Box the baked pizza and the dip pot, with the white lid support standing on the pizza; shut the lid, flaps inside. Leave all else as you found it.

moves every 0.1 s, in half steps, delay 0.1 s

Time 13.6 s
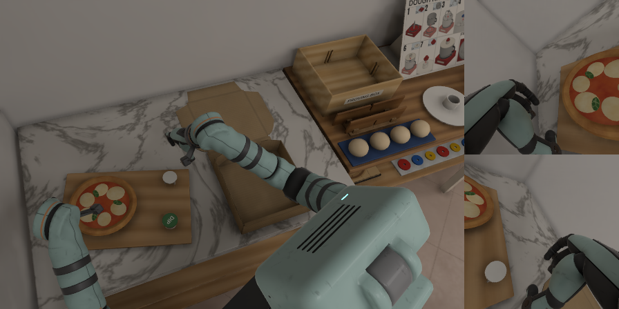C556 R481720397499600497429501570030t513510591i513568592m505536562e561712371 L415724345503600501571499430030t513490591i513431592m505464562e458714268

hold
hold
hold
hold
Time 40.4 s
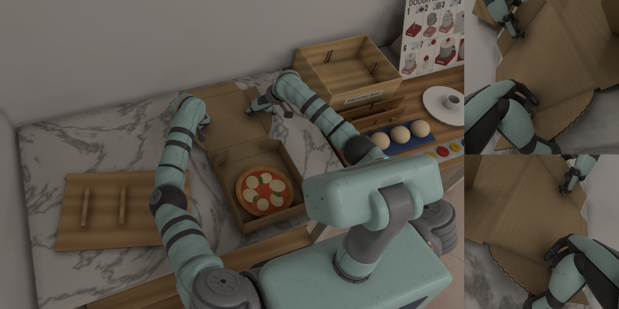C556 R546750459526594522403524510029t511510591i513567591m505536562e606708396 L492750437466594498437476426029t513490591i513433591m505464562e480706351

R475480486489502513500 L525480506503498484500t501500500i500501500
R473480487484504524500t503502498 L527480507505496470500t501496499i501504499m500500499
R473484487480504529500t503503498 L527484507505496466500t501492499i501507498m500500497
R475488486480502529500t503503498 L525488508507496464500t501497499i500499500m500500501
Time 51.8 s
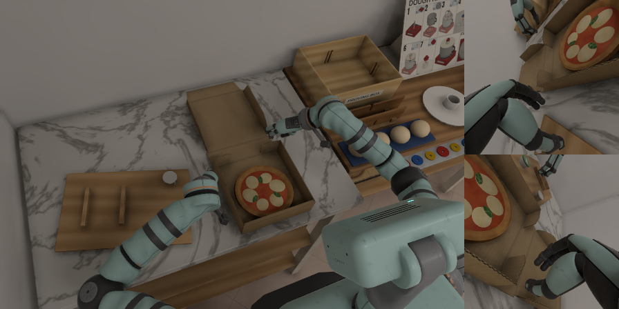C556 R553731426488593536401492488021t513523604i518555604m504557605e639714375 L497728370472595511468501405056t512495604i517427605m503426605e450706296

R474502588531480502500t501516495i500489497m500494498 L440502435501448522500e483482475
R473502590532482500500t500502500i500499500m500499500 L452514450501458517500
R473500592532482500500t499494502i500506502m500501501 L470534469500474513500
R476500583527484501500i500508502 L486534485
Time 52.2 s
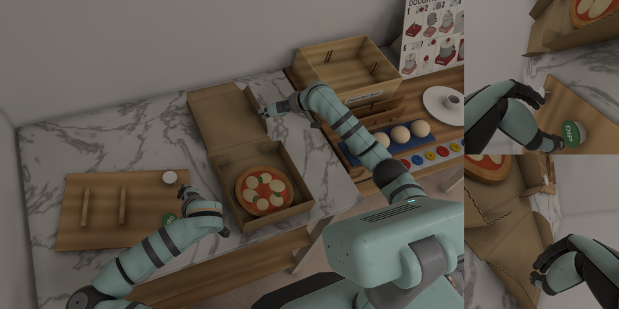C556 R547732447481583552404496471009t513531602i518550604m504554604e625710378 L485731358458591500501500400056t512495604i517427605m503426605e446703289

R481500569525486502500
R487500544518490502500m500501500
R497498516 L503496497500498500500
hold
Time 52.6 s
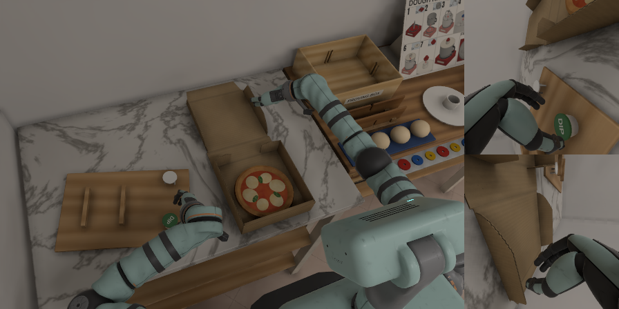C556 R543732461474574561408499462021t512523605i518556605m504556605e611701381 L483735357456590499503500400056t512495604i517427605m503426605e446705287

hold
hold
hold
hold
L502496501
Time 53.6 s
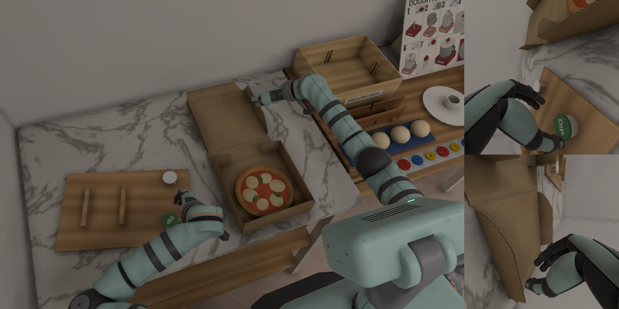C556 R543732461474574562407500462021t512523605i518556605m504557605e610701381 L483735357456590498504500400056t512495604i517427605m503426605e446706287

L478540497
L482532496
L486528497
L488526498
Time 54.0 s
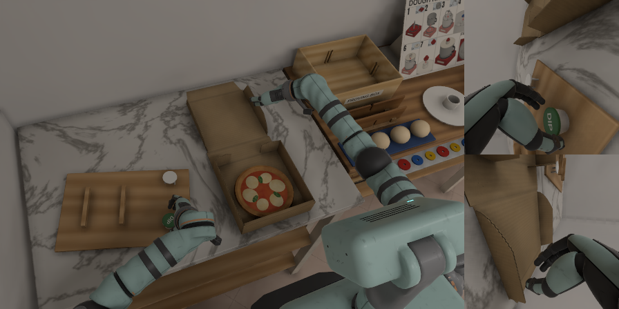C556 R543732461474574562407500462021t512522605i518556605m504557605e610701381 L479744357456590498504500400056t512495604i517427605m503426605e446708281

L492514497
L499502497
hold
hold
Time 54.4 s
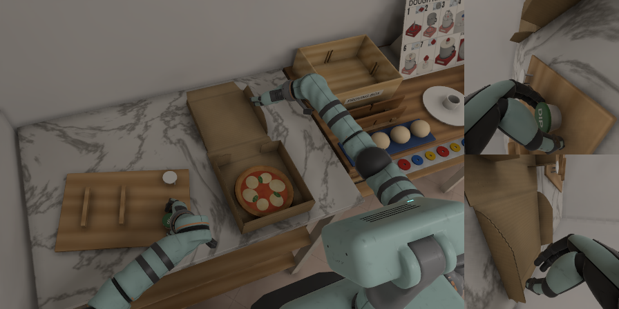C556 R543732461474574562407500462021t512523605i518556605m504557605e610701381 L477747357456590498504500400056t512495604i517427605m503426605e446709280

hold
hold
L503496499
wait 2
Lt501496500i500503500m500503500
Lt501490500i500508500m500508500
Lt500487500i500512500m500512500
Lt500488500i500512500m500512500
Lt500498500i500501500m500501500
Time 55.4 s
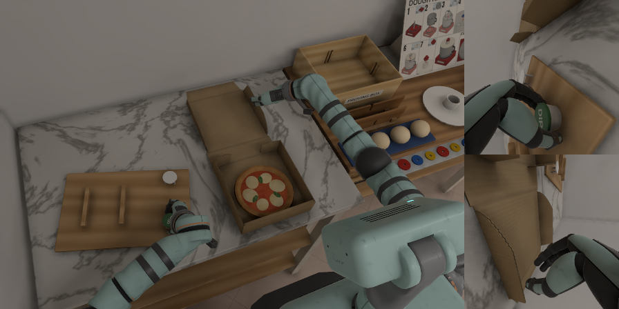C556 R543732461474574562407500462021t512522605i518556605m504557605e610701381 L477747357456590498504500400041t513487604i517434605m503433606e446709280

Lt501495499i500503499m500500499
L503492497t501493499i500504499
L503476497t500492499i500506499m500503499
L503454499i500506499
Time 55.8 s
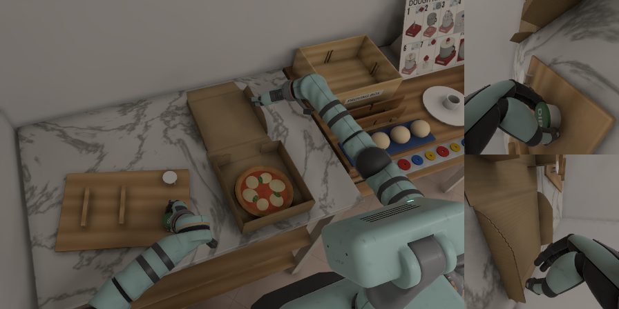C556 R543732461474574562407500462021t512522605i518556605m504557605e610701381 L477746357456590498504500400033t513483604i517437605m503437605e446708280

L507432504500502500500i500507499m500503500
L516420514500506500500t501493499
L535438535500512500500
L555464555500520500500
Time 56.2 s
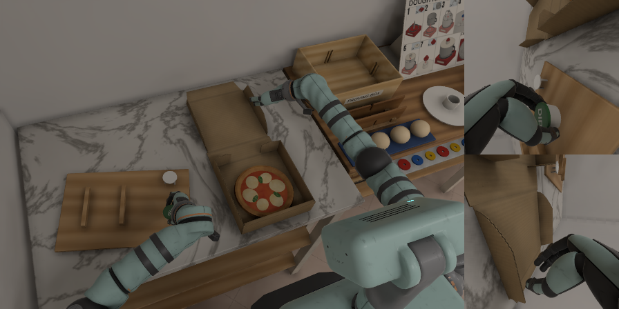C556 R543732461474574562407500462021t512522605i518556605m504557605e610701381 L480732359456590500501500400032t513483604i518438605m503438605e446703288

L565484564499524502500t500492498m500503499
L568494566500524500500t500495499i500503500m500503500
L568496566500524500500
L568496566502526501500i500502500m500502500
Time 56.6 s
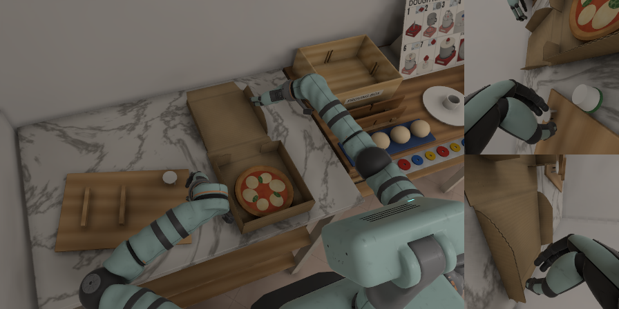C556 R543732461474574562407500462021t512522605i518556605m504557605e610701381 L494729374457590507483499401018t513474603i518445604m503442605e454705304

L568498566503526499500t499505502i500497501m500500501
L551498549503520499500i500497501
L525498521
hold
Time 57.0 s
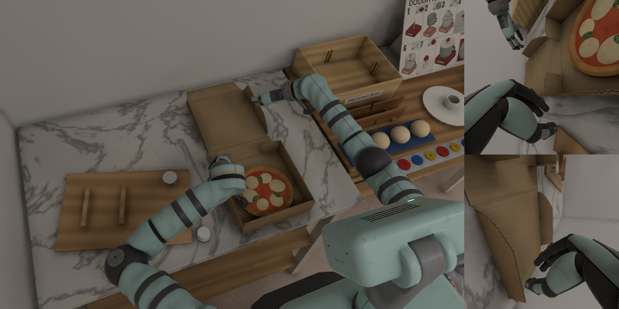C556 R543732461474574562407499462021t512523605i518556605m504557605e610701381 L505729386458590513469499405022t513477604i518443605m503442605e461706312

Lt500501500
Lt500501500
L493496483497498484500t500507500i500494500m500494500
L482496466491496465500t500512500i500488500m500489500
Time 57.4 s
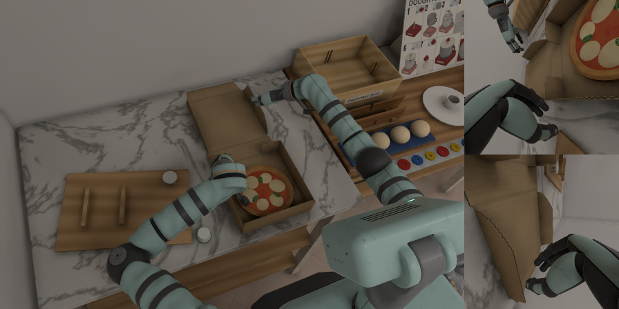C556 R543732461474574562407499462021t512522605i518556605m504557605e610701381 L506729386460591514468500405024t513479605i518442605m503442606e460706311

L474498453488494454500t500516500i500484500m500485500
L469500447486494447500
L468500445486494442500
L468500445486492442500
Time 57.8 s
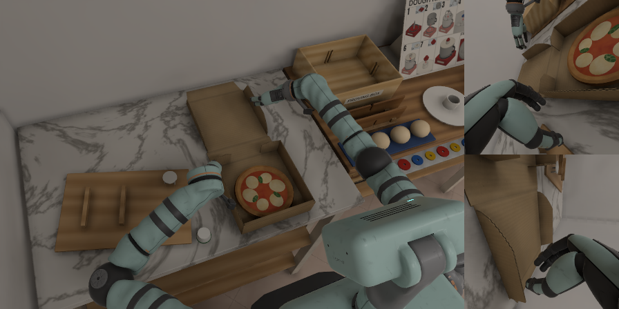C556 R543732461474574562407499462021t512522605i518556605m504557605e610701381 L502730377489599505472502404053t512493605i518428606m503428606e452707300

L468502445486492442500
L470502445486492442500e485520415
L470502445485492444500e494522420
L470506445485494444500
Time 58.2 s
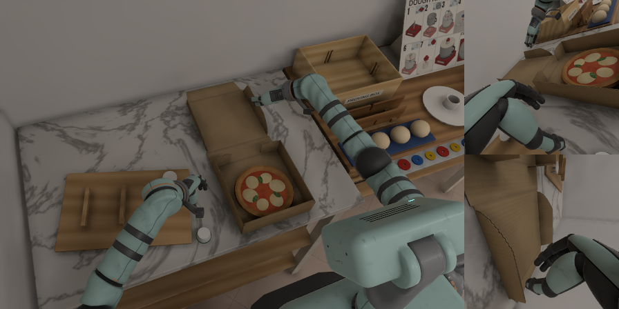C556 R543732461474574562407499462021t512522605i518556605m504557605e610701381 L496730364538592495480503402057t512496605i518426605m503426606e446711275

L473514444488494443500
L474522445487494445500
L484538461490496461500
L498552480494498481500
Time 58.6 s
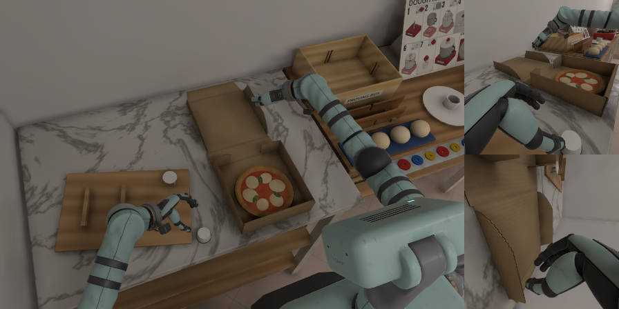C556 R543732461474574562407500462021t512522605i518556605m504557605e610701381 L491733353570571490485501401058t512496605i518426605m503426606e447715262

L505540491496500492500
L505514498
hold
hold
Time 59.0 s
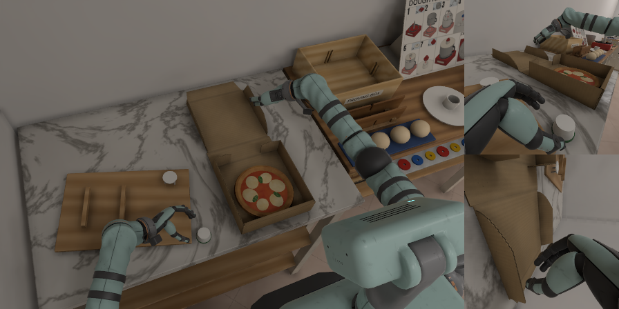C556 R543732461474574562407500462021t512522605i518556605m504557605e610701381 L490741350576564489486500401058t512496605i518426605m503426606e451720259

L518510496
L534524495
L534524493
L530520493
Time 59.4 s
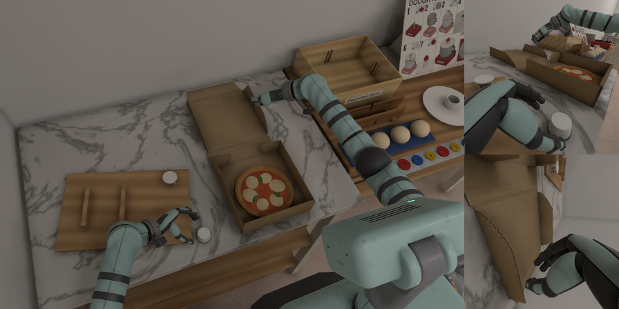C556 R543732461474574562407500462021t512522605i518556605m504557605e610701381 L494744350576564489486500401058t512496605i518426605m503426606e452722259

L527516496
L525514496
L514508496
L505502498
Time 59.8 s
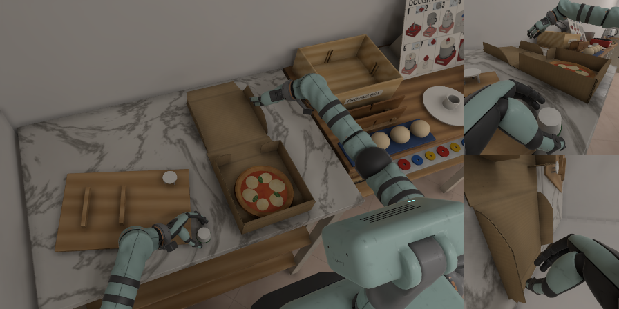C556 R543732461474574562407500462021t512522605i518556605m504557605e610701381 L500748349576564489486500401058t512496605i518426605m503426606e454725258

Le505508504
hold
hold
Lt500498500i500502500m500503500
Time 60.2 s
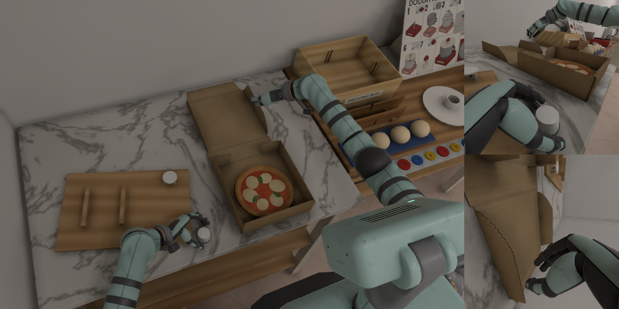C556 R543732461474574562407500462021t512522605i518556605m504557605e610701381 L500749349576564489486500401058t512496605i518426605m503426606e455727258

Lt500492500i500508500m500508500
Lt500489500i500511500m500512500
Lt500489500i500511500m500512500
Lt500490500i500507500m500506500
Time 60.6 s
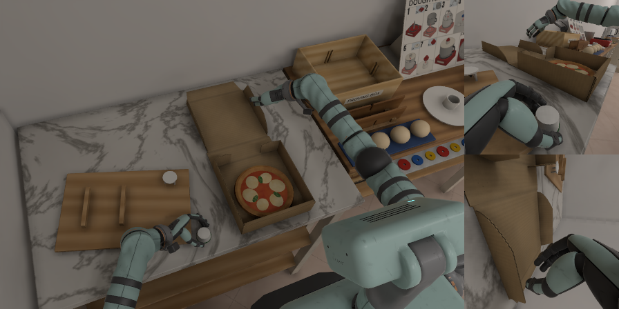C556 R543732461474574562407500462021t512522605i518556605m504557605e610701381 L500749349576564489486500401038t513486605i518436606m503436606e455727258

Lt500501500i500505500m500506500
Lt500500499i500501500m500503499
Lt500495499i500503499m500504498
Lt501489498i500505498
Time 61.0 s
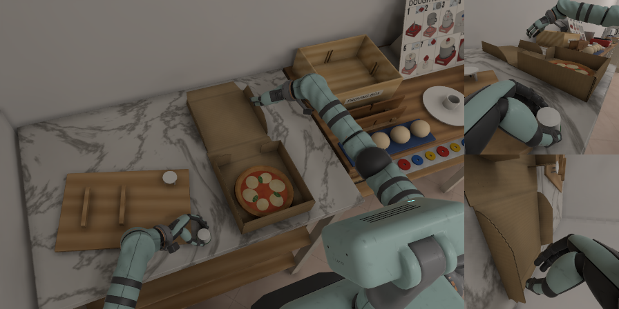C556 R543732461474574562407500462021t512522605i518556605m504557605e610701381 L500749349576564489486500401034t513486605i518440605m504439606e455727258

Li500504499
Lt500490498i500505499m500504499
Lt500492499i500504500
Lt500494500i500503500m500504500
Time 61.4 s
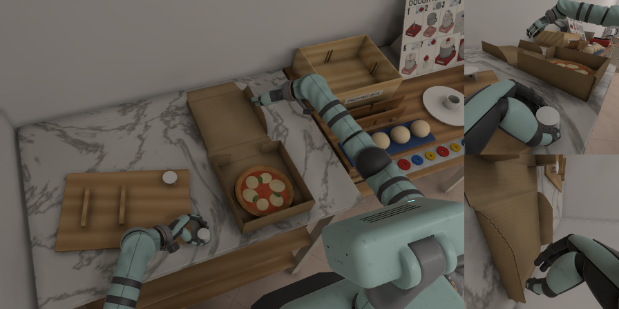C556 R543732461474574562407500462021t512522605i518556605m504557605e610701381 L500749349576564489486500401032t513484604i518441605m504439605e455727258

L503494499
L503482499501500503500t500494499
L503468499502500507500
L503454499502500520500
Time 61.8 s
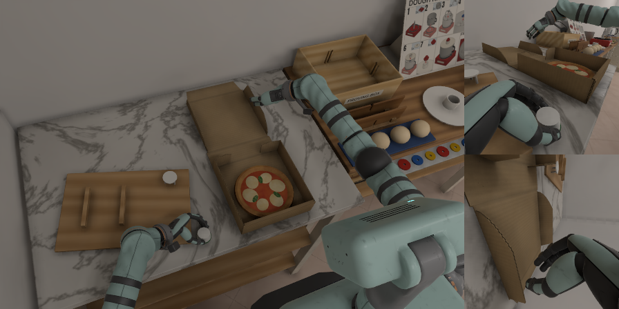C556 R543732461474574562407500462021t512522605i518556605m504557605e610701381 L500746349574566489486500401032t513485604i518441605m504439606e453725258

L503450499504500531500
L498458499507500536500
L491472501506500538500t500492499i500504499
L486482504506500538500t500491499i500505499
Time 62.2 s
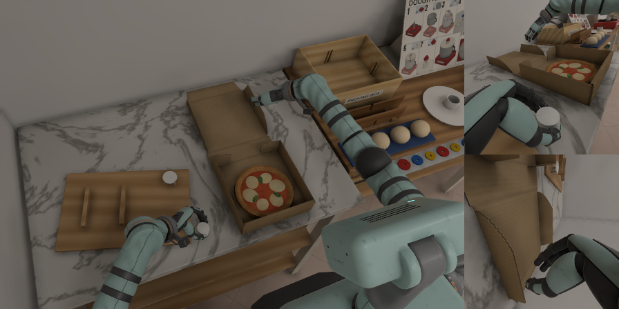C556 R543732461474574562407500462021t512522605i518556605m504557605e610701381 L499739349558581492486500401032t513485604i518441605m504439606e448717260

L482490504506500538500t500492499e489480520
L480494504504500537500t500494499i500503499
L481496506504500537500
L481496506506500538500
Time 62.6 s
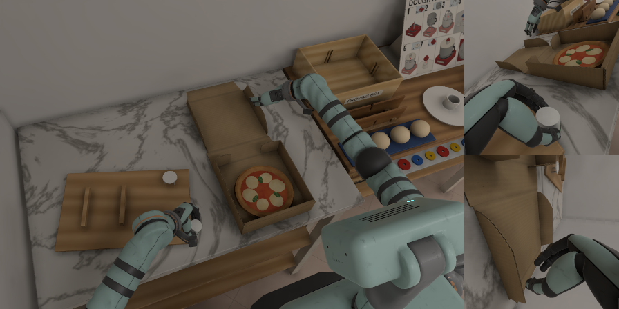C556 R543732461474574562407500462021t512522605i518556605m504557605e610701381 L494738351532595495486500401032t513485604i518441605m504439606e445711264

L482496504506500538500
L482498504506500538500
L480498504506502538500
L480498504504500537500
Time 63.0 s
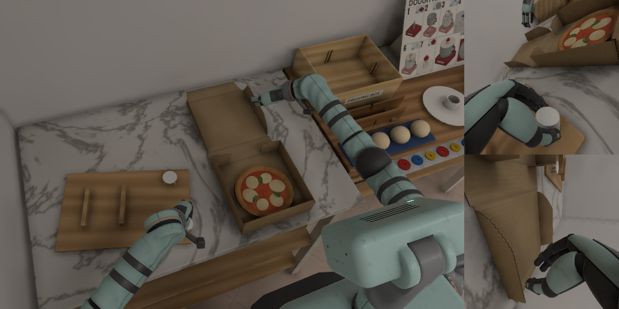C556 R543732461474574562407500462021t512522605i518556605m504557605e610701381 L487738352500600500485500401032t513485604i518441605m504439606e443707268

L481498506506500538500
L481498506506500538500
L482500504504500537500
L484500503506500538500
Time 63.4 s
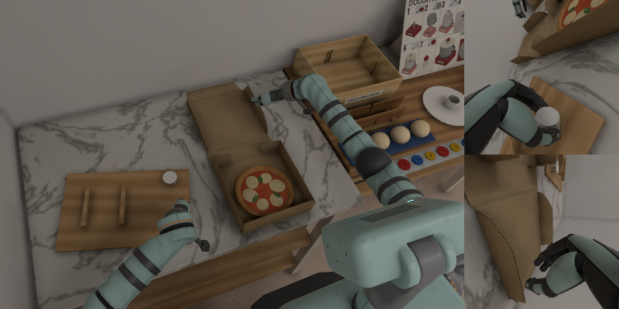C556 R543732461474574562407500462021t512522605i518556605m504557605e610701381 L481738354471596504486500401032t513485604i518441605m504439606e444707273

L484502503506500538500
L489504502506500538500
L496508501506500538500
L500510500504500537500
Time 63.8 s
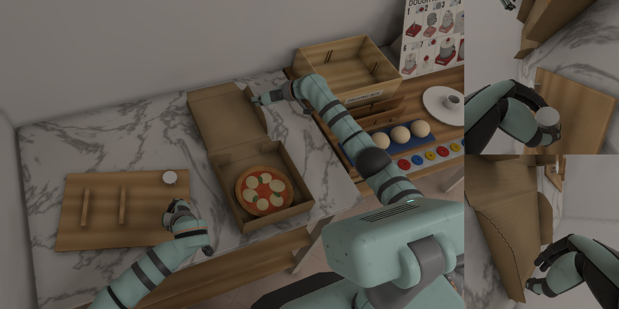C556 R543732461474574562407500462021t512522605i518556605m504557605e610701381 L478740355445583509486501401032t513485604i518441605m504439606e446711276

L503512499504500537500
L505514498506500538500
L505514498505500535500
L505508498503500522500
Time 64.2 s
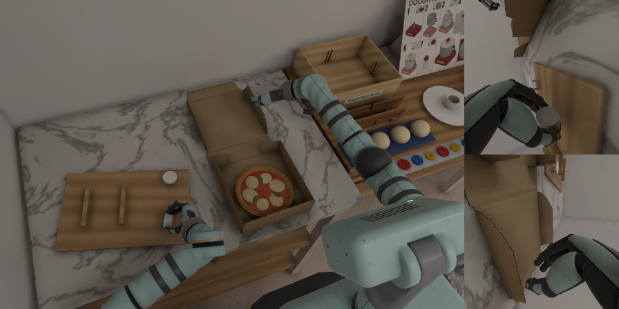C556 R543732461474574562407500462021t512522605i518556605m504557605e610701381 L477742355424564511486500401032t513485604i518441605m504439606e451718280

hold
hold
hold
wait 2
L498498499
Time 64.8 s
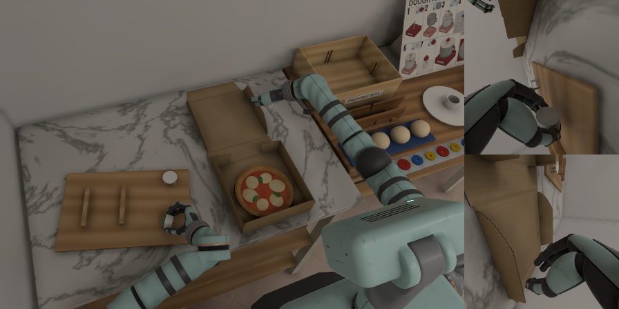C556 R543732461474574562407500462021t512522605i518556605m504557605e610701381 L478743355422562512485500401032t513485604i518441605m504439606e451719280

hold
hold
hold
L503502499
L503508499
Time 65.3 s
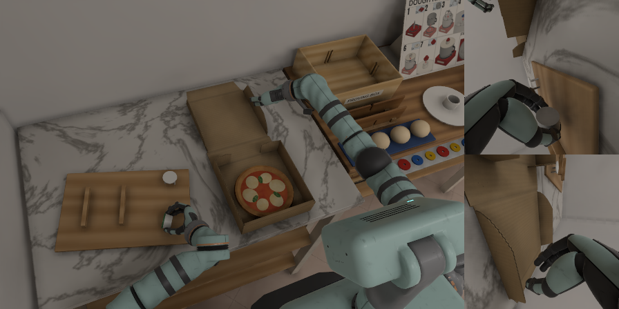C556 R543732461474574562407500462021t512522605i518556605m504557605e610701381 L477743355422562512486500401032t513485604i518441605m504439606e451719280

L503510497
L501508496
L501504498
hold
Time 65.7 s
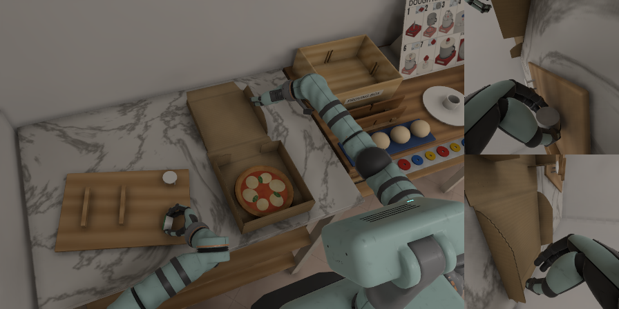C556 R543732461474574562407500462021t512522605i518556605m504557605e610701381 L477746355422562511486500401032t513485604i518441605m503439606e451720280

hold
hold
Lt500497500i500501500m500502499
Lt501500500i500499500m500501500
Lt500501500m500499500
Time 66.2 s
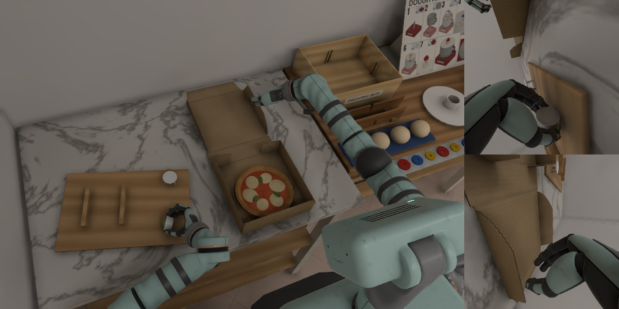C556 R543732461474574562407499462021t512522605i518556605m504557605e610701381 L477746355422562511485500401033t513485604i518441605m503439606e452720280

Lt500501500i500498500m500498500
Lt500502500i500498500m500497500
Lt500503500i500497500m500497500
Lt500508500i500491500m500490500
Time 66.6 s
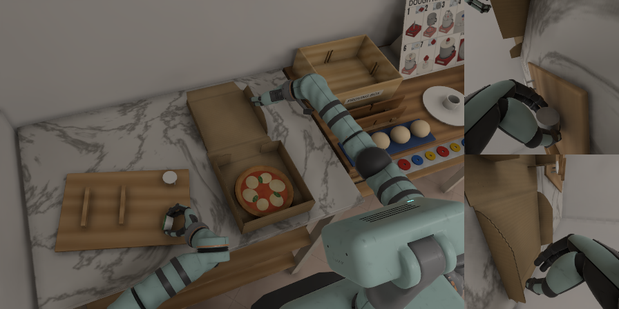C556 R543732461474574562407500462021t512522605i518556605m504557605e610701381 L477746355422562511485500401036t513487604i518439605m503437606e452720280

Lt500510500i500487500m500488499
Lt500507500
Lt500504500
hold
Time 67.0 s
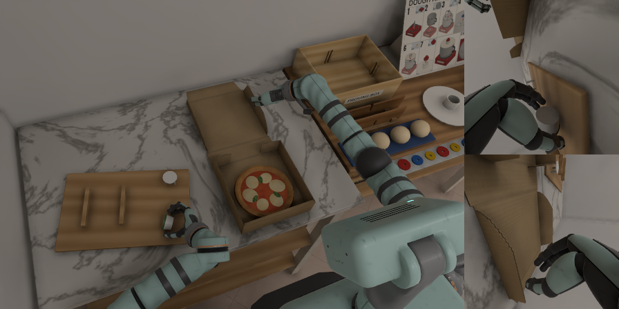C556 R543732461474574562407500462021t512522605i518556605m504557605e610701381 L477746355422562511485500401058t513496605i518426605m503425605e452720280

hold
L501496498499500491500
L496492499495500471500
L494490498493500458500
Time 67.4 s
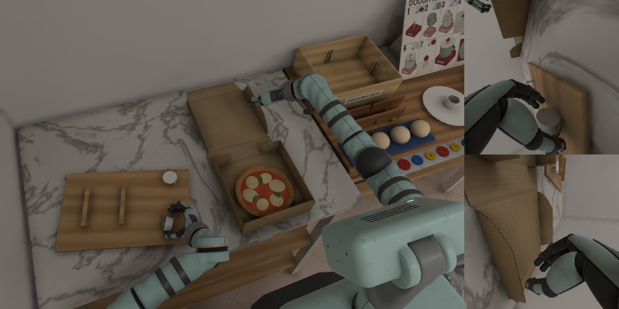C556 R543732461474574562407499462021t512522605i518556605m504557605e610701381 L477746355424564511485500401060t513497604i518425605m503424605e451719279

L492490497494500449500
L492490499493500447500
L492492499491500446500
L492492497491500446500
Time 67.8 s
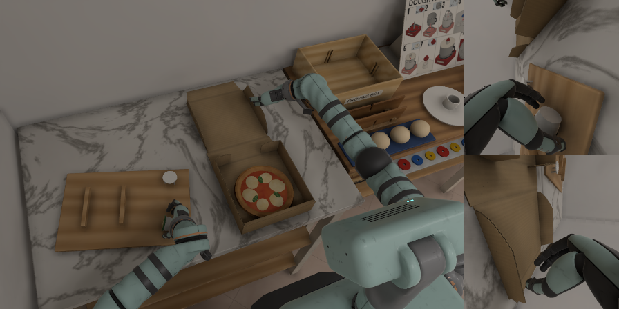C556 R543732461474574562407500462021t512522605i518556605m504557605e610701381 L477745355452587507485500401060t513497605i518425605m503424605e445710273

L492492497493500445500
L492492499493500445500
L492494499493500447500
L494496500493500447500
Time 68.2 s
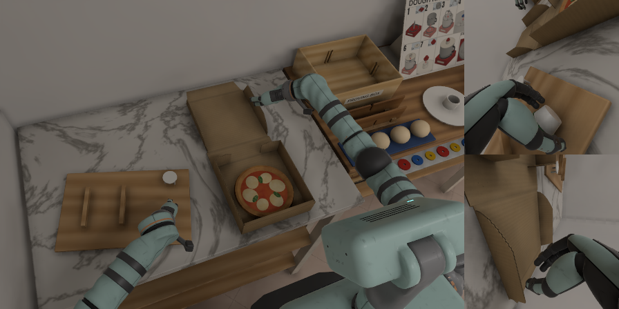C556 R543732461474574562407500462021t512522605i518556605m504557605e610701381 L476745355497600500485499401060t513497605i518425605m503424605e441700265

L494500500493500447500
L494500500493498447500
L494502498492498444500
L494502500492500444500
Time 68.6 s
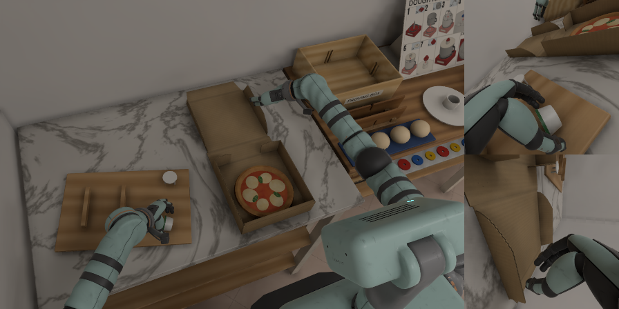C556 R543732461474574562407500462021t512522605i518556605m504557605e610701381 L475745355532595495486500401060t513497605i518425605m503424605e441700262

L496502501493500447500
L498502499494500449500
L499502497493500451500
L501500498495500465500
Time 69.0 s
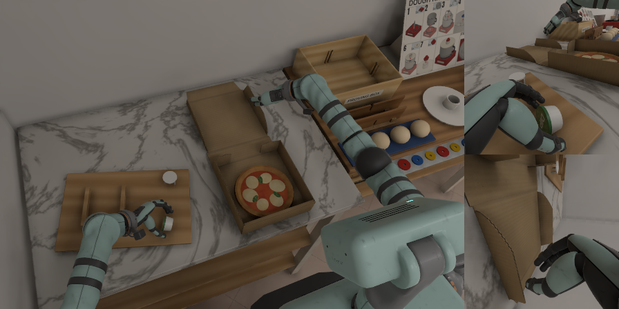C556 R543732461474574562407500462021t512522605i518556605m504557605e610701381 L474745355570571490486500401060t513497605i518425605m503424605e445710264

L503498499497500484500
L503498499499500496500
hold
hold
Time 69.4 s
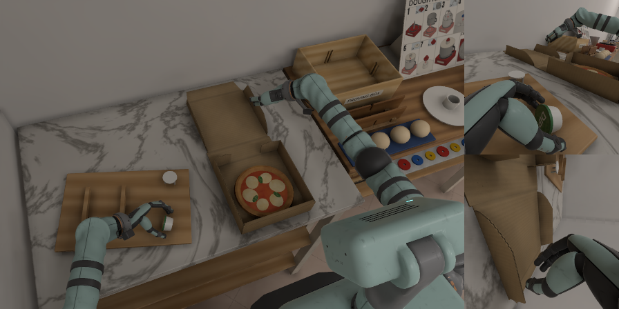C556 R543732461474574562407500462021t512522605i518556605m504557605e610701381 L475745355578561489486500401060t513497605i518425605m503424605e446712265

hold
hold
hold
L504496499
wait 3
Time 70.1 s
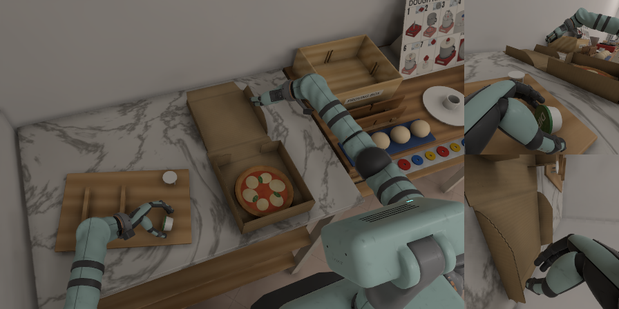C556 R543732461474574562407500462021t512522605i518556605m504557605e610701381 L475745355578561489486500401060t513497605i518425605m503424605e446712265

Lt500494500i500507500m500506500
Lt500489500i500513500m500511500
Lt500488500i500513500m500512500
Lt500489500i500511500m500512500
Lt500491500i500504500m500505500
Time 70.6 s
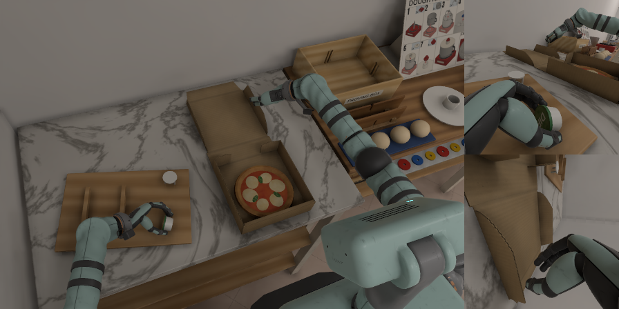C556 R543732461474574562407500462021t512522605i518556605m504557605e610701381 L475745355578561489486500401035t513486605i518439605m503437605e446712265

Lt500502500i500499500m500504500
Lt500499500i500502500m501500500
Lt500495499i499505499m500501500
Lt501492498i499506499
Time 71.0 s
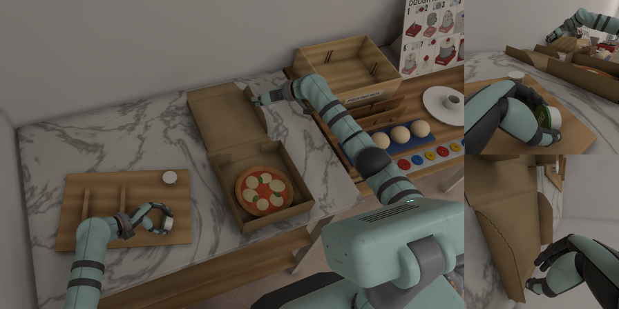C556 R543732461474574562407500462021t512522605i518556605m504557605e610701381 L475745355578561489486500401034t513486605i518439605m504439605e446712265

Lm500502499
Lt501492499i500506499m500504499
Li500507499
Lt500492499
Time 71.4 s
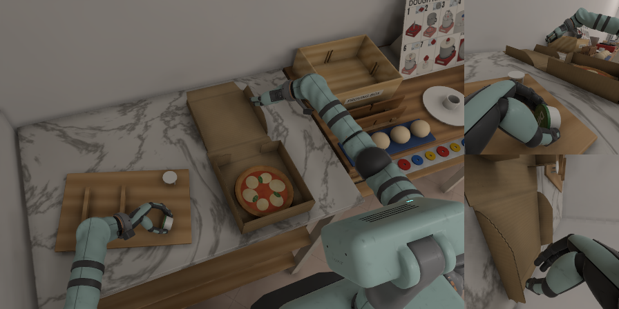C556 R543732461474574562407500462021t512522605i518556605m504557605e610701381 L475745355578561489486500401032t513484604i518440605m503440605e446712265

Lt500491499
hold
L503490497501500503500
L503476497501502504500
